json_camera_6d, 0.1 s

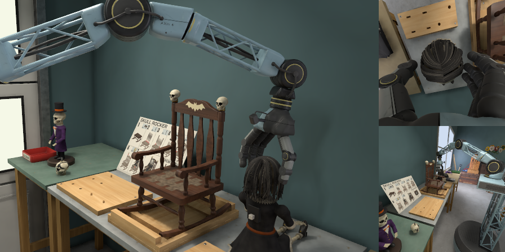R 224 122 1015, -19 97 13, -48 -20 85, 113, tips 0 -72 176, 30 67 178, 0 64 178, -30 66 178. Camera 589, 4 -98 -21
{"arm": {"position": [0.224, 0.122, 1.015], "rotation": [-0.857, -0.102, -0.505, -0.479, -0.204, 0.854], "gripper": 0.113, "thumb": [0.000, -0.072, 0.176], "index": [0.030, 0.067, 0.178], "middle": [0.000, 0.064, 0.178], "ring": [-0.030, 0.066, 0.178]}}

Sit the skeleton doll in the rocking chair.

{"arm": {"position": [0.221, 0.139, 1.017], "rotation": [-0.857, -0.100, -0.505, -0.479, -0.204, 0.854], "gripper": 0.104, "thumb": [0.000, -0.068, 0.176], "index": [0.030, 0.062, 0.178], "middle": [0.000, 0.058, 0.178], "ring": [-0.030, 0.061, 0.178]}}
